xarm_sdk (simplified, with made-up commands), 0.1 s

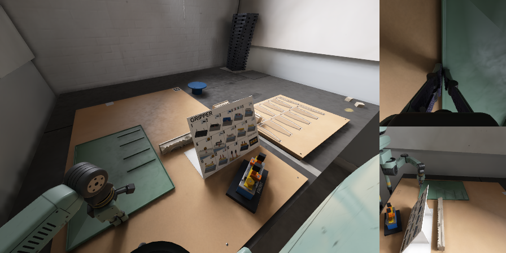R 503 86 25, -4 0 -100, 100 2 -4, 5. Base. Camera 229 -45 576, 67 -41 -62, -52 -86 0
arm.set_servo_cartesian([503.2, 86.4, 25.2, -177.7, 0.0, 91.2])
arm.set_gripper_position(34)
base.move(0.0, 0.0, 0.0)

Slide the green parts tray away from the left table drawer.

arm.set_servo_cartesian([539.5, 86.2, 25.2, -178.2, 0.0, 91.2])
arm.set_gripper_position(0)
base.move(0.1, 0.0, 0.0)
